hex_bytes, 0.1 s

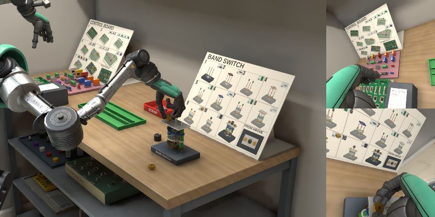R 24 550 1443, 0 100 0, 99 0 11, 15, tips 14 32 124, 24 61 125, 7 64 125, -10 40 60, -21 39 54. L -479 398 1846, 0 100 0, -32 0 -95, 96, tips 15 12 123, 21 -106 124, 4 -106 125, -13 -107 122, -28 -104 102. Base. Camera 1525, 0 34 94, 100 -1 0

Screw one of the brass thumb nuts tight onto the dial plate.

8047F47FF8057F756ECFF800800800800800800800817801800800800800800800800800800800800800000800800800800800800800800800800800800800800800800800800
